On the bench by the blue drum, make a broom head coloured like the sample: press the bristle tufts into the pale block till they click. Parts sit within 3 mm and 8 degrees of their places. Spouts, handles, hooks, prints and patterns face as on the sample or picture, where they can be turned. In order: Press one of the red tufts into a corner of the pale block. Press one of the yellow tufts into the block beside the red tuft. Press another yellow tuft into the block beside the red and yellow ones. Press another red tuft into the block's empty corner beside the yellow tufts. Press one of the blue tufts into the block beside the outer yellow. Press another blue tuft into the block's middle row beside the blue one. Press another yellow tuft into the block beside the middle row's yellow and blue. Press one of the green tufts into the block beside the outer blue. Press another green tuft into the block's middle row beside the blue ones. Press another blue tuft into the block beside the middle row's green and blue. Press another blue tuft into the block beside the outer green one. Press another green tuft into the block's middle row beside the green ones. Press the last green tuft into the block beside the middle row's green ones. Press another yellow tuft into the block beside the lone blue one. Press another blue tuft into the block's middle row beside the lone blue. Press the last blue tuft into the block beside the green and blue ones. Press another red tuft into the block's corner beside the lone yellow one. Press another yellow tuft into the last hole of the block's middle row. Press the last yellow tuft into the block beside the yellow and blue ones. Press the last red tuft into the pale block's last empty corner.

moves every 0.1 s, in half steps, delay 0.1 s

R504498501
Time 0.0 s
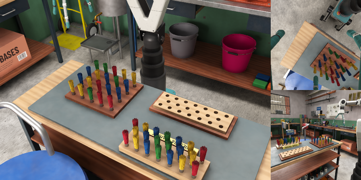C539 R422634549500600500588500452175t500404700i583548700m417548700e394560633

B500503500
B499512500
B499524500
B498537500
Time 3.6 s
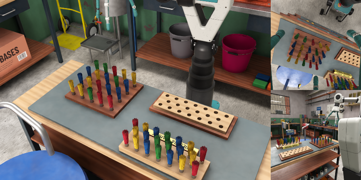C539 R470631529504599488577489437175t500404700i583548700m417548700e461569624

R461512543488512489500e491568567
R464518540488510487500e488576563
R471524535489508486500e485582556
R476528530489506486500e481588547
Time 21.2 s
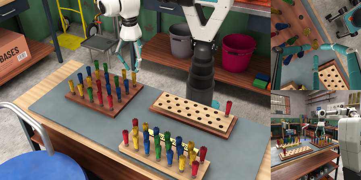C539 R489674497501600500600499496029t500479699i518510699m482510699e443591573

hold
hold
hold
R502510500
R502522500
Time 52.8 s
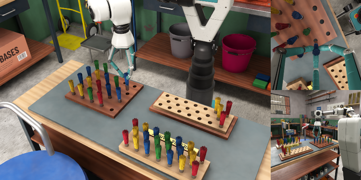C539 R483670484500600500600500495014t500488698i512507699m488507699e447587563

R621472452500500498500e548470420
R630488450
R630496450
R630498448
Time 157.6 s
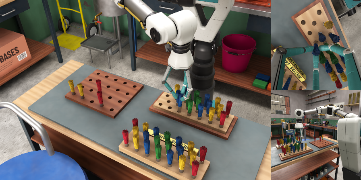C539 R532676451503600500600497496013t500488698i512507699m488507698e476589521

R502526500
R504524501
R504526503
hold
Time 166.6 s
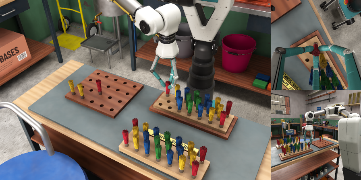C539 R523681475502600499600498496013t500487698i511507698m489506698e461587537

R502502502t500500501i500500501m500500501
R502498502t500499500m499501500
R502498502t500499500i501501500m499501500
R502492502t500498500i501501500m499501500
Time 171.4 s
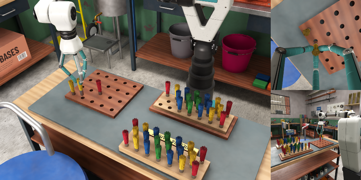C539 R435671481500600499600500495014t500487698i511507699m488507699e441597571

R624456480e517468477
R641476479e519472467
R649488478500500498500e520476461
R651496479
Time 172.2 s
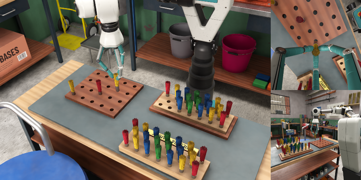C539 R478666474500600500600500495014t500487698i511507699m488507699e449588558

R651498479501500496500e542480431
R651498479
R651502479
R649506478
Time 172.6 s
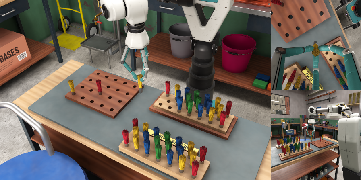C539 R502666470501600500600499495014t500487698i511507699m488507699e456584546

R632518479i475484487m527486487
R613530483
R579538491
R550536495
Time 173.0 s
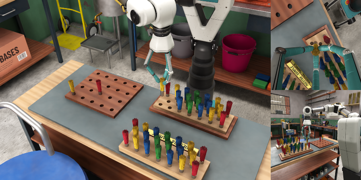C539 R520670467501600500600499495014t500487698i511506699m488507699e464583535

R527526499
hold
hold
hold
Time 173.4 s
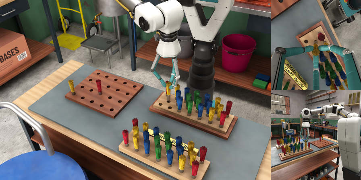C539 R523673466502600500600498495014t500487698i511506699m488507699e465585533

hold
R502502500
R502508500
R502514500
R502518500
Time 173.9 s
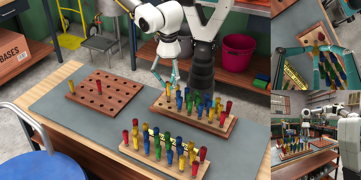C539 R523675466502600500600498495014t500487698i511506699m488507699e465585533

R504524501
R504528501
R504528501
R502526500e496510497
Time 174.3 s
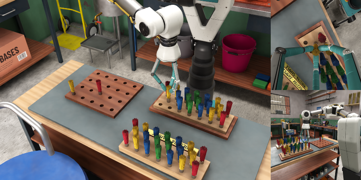C539 R523679466502600500600498495014t500487698i511506699m488507699e465587532

R502524500e496510497
R502526500e499512494
R502526500e494514497
Ri475486488m524485489e497514495
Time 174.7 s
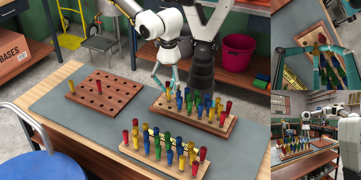C539 R523680466502600500600498495013t500487697i511506698m489507698e465587532

hold
hold
R500512500t500510497i487493495m513493495
R502502500t500501500i500500501m501500500
R502500500t500499500i501500500m499500500
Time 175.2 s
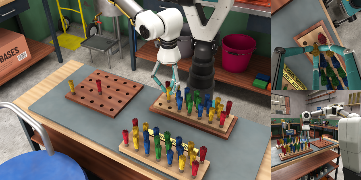C539 R523680466502600500600498495013t500487697i511506697m489507698e465588532

R502498500t500498500i501500500m499500500
R502492502t500498500i501500500m499500500
R502486502t500498500i501501500m498501500
R502474502
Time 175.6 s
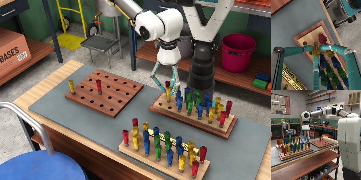C539 R523680466502600500600498495019t500484698i514507698m487508698e465587532

R502462502t500500499
R489446504t500501500
R470438508
R434448516t500500501
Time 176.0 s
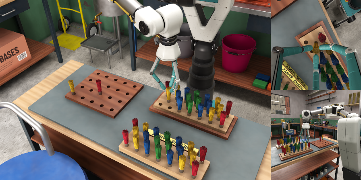C539 R522674466502600500600498495021t500484697i515508698m485509698e464585535

R400466523t500497501i502501501m498501501
R374484528t500496501i503502501m497501501e440510580
R362492530t500496501i503502501
R359496532t500497501m498501501
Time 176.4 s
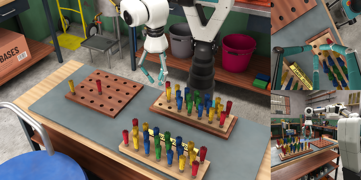C539 R509669469502600500600498495024t500482698i516509699m484510699e458585543

R361496532
R361498532502500502500i501501500
R361498532
R361500532
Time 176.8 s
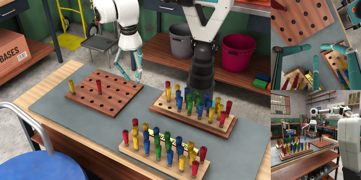C539 R484669475502600500600498495029t500479699i518510699m482511700e448589558

R361500532500500502500e469522563
R359500532
R359498532499500504500
R361496532
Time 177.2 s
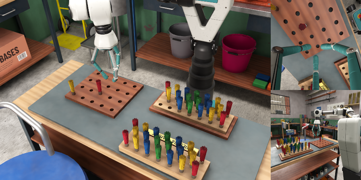C539 R462669479502600500600498495030t500479699i518511699m482511700e443593568

R361498534
R361498532
R363500532
R374508528e490520518
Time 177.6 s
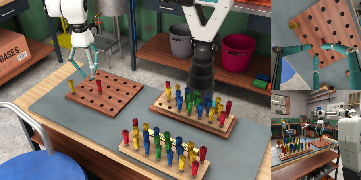C539 R439669484501600500600499495030t500479699i518511699m482511700e441597575

R393518524e492520511
R429528517e495516507
R461532511
R487524506
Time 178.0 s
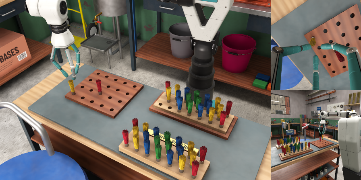C539 R424671488501600500600499495030t500479699i518511699m482511700e440598576

R498512502
R502502500500500502500
hold
hold
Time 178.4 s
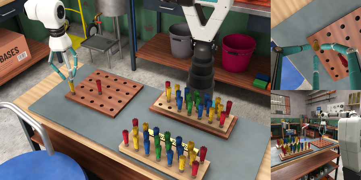C539 R422675488500600500600500495030t500479699i518511699m482511700e440600576

hold
R504508501
R504520503
R504530503
R504532503t500502500i498499500m503499500
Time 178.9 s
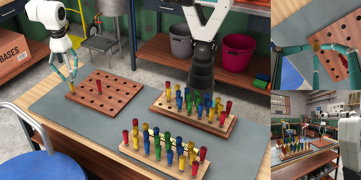C539 R422677488500600500600500495030t500479699i518511699m482511700e439600576

R504526503t500504500i494496500m505497500
R504520503t500504500i496498500
Rt500504500i496498500m504497500
Rt500504500i496498500m504498500
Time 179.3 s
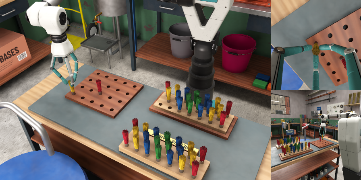C539 R422682488500600500600500495020t500483699i514508699m486508700e439602576

Rt500504500
R504494501t500506498i492495497m509495496
R502482500t500514494i482489492m519489491
R502464500t500519492i475485488m526484487
R504436501t500519492i475486488
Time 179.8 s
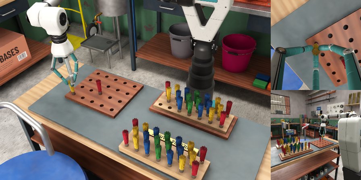C539 R422681488500600500600500495014t500486698i512507699m489507699e439602577

R506410499i474486488m525485488
R521390496
R541382490
R578402479e518456481
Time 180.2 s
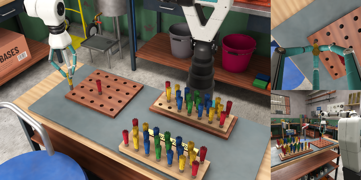C539 R422670488500600500600500495014t500487698i512507699m489507699e440598577

R610434469e518464473
R632468463e517472467
R643492459e516482462
R645502459500498498500e517484456
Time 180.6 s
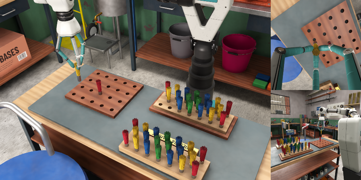C539 R436658484500600500600500495014t500487698i512507699m489507699e443592573

R647506459e520484451
R649508458e523484445
R649508458e526484442
R647508457e530488432
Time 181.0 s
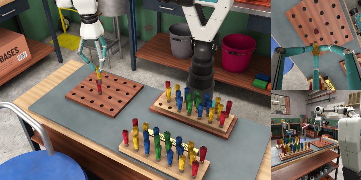C539 R458659477500600500600500496014t500487698i512507699m489507699e446588565

R647508457e534486431
R647510459500500498500e539488426
R647510457e543488425
R649510458499500496500t500517494i474485487m526484487e548490422
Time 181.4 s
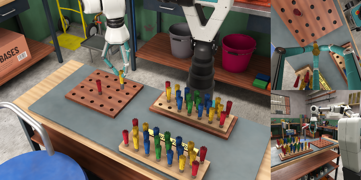C539 R484661469500600500600500496014t500487698i512507699m489507699e454584551

R649510458
R647516459
R642524461
R623538465
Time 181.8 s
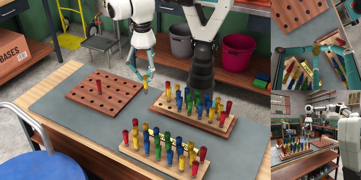C539 R504662463502600500600498496013t500487698i511507699m489506699e460583541

R601550473
R569552481
R543546490
R521530496
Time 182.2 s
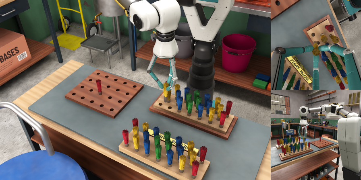C539 R521669458502600500600498496013t500487698i511507699m489506699e468585530

hold
hold
R504500501
hold
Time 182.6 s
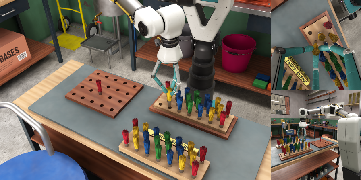C539 R523673457502600500600498496013t500487698i511507699m489506699e469586528

hold
R504502501500500498500
R504508501
R504514501
R502518500
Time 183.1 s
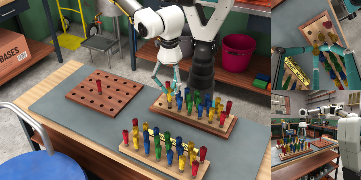C539 R524674457503600500600497496013t500487698i511507699m489506699e469587528

R502524500
R502528500
R504528501
R504526501
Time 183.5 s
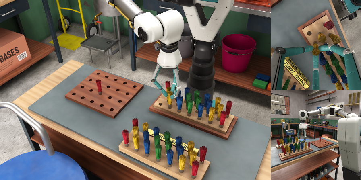C539 R523678457503600500600497496013t500487698i511507699m489506699e469589527

R504524501
R502526502
R502526502m526486488
Rt500519493i476486489e498508498
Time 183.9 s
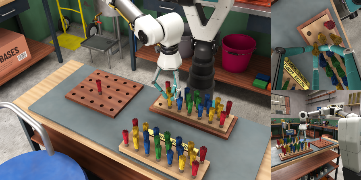C539 R524680457503600499600497496013t500486698i511506698m489506698e468590527

hold
hold
hold
hold
R502512502t500509497i487493495m513492495
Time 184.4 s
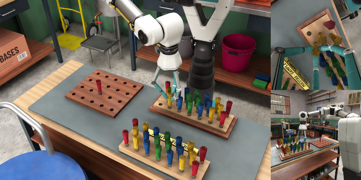C539 R524680457503600499600497496013t500487697i511507698m489506698e469589527

R502502502t500501500i500500501m500500501
R502500502t500499500i501500500m499500500
R502498502t500498500i501501500m499501500
R502494502t500498500i501501500m499501500
R504486503t500498500i502501500m499501500
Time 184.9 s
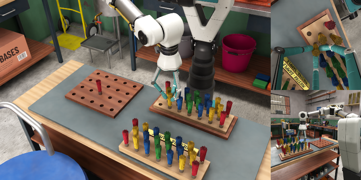C539 R524681457503600500600497496017t500485697i513508698m487507699e469589527

R504474503
R502462502t500501500i501500500
R491446506t500501500
R473438513500500502500
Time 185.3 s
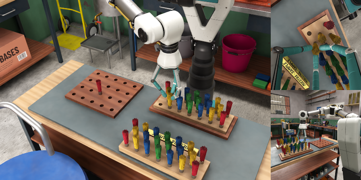C539 R523677457503600500600497496021t500484697i515509698m485508699e469587528

R440446525
R409466539t500498501i502501500m497501500
R384484549t500496502i503502501m497502501
R375492555i503502501m497502501
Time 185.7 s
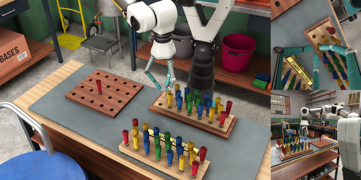C539 R516670460503600499600497496021t500484698i515509698m485508699e465585534

R373496555t500497501i502501501m498501501e436512587
R373498555502500502500m499501500
R371498554
R371498554t500499500
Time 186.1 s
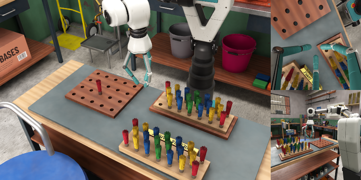C539 R496669468503600499600497496028t500480699i518510699m482510700e454587548

R371498554
R371498554501500504500
R373500555e466520581
R375502553
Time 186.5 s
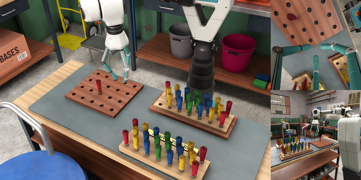C539 R472669478502600500600498496029t500479699i518510699m482511699e445591565

R386510549
R404518542
R435528528
R466532516500502502500
